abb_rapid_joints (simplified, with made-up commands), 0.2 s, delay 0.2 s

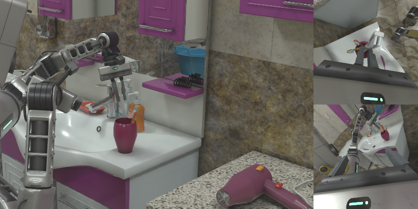R joints 63 33 -2 122 -58 85 25, 287 -102 377, -7 97 -22, 90 -4 -43, 110. L joints 138 79 -109 103 -72 98 -49, 397 381 219, 25 -16 -96, -94 -27 -20, 11. Torso joints 394. Camera 595 -1391 762, -4 95 -30, 100 5 3
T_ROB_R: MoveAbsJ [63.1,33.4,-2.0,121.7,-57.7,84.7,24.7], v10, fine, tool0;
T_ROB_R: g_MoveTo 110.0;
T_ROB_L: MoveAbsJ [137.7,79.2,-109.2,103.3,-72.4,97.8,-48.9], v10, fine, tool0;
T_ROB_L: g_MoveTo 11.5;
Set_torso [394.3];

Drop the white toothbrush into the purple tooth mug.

T_ROB_L: MoveAbsJ [137.4,81.0,-108.7,104.6,-71.1,95.8,-48.4], v40, fine, tool0;
T_ROB_L: g_MoveTo 0.0;
